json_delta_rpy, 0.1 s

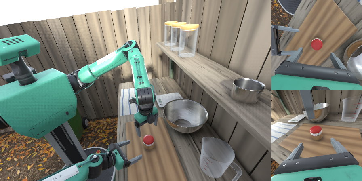R 574 179 79, 24 90 -37, 97 -26 0, 99. L 600 278 161, 0 0 -100, 27 96 0, 99. Camera 887 -74 688, -58 61 -53, 77 63 -11

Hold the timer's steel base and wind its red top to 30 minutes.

{"right": {"position": {"x": -2.6, "y": -6.2, "z": 4.4}}, "left": {"position": {"x": -0.3, "y": 0.3, "z": 5.8}}}
